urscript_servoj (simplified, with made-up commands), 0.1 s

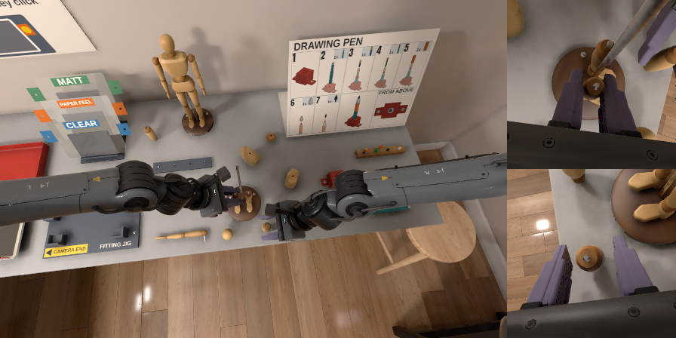R joints 80 44 -123 123 -24 -13 -119, 308 -53 825, 0 56 -83, 100 0 0, 45. L joints 86 40 -120 117 -23 -10 -105, 394 23 866, 11 -60 -79, -98 -18 0, 21. Torso joints 423. Base. Camera 216 -6 1530, 36 -4 -93, -11 -99 0
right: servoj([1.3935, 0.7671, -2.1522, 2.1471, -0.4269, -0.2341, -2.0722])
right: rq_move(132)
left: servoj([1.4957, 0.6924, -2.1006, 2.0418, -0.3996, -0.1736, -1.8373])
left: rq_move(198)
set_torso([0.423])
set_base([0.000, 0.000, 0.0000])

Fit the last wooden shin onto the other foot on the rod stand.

right: rq_move(240)
left: servoj([1.4944, 0.6910, -2.1011, 2.0403, -0.3998, -0.1747, -1.8376])
left: rq_move(152)
